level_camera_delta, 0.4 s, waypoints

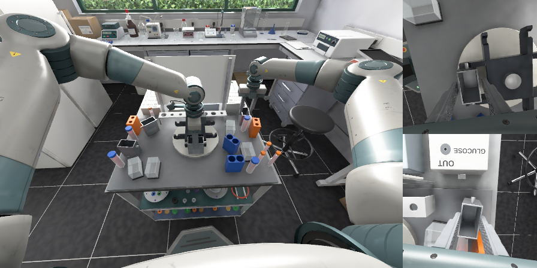R 257 508 621, 1 100 0, 100 -1 -8, 44. L -27 492 394, 0 100 0, -5 0 100, 56. Base. Camera 599, 0 75 66, 100 0 0

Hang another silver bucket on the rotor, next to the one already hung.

R500427500500500501490 L470439499500502500500 B500500500
